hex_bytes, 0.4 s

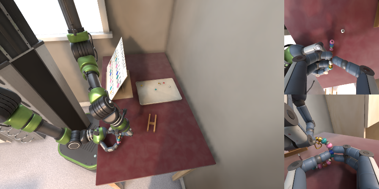R -104 698 243, 93 7 -36, -37 17 -91, 5, tips 0 -11 128, 12 10 130, -12 11 130. L -93 662 281, -7 100 6, 95 8 -29, 2, tips 0 10 129, 12 -7 130, -12 -11 131. Base. Camera 732, 2 77 64, 100 -2 0

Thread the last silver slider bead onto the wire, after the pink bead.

800800800800800800FFF8007EB81C80080A80F80080E8017F17FC7FB7FA86B7EBFF0800800800800800800800800800800800800
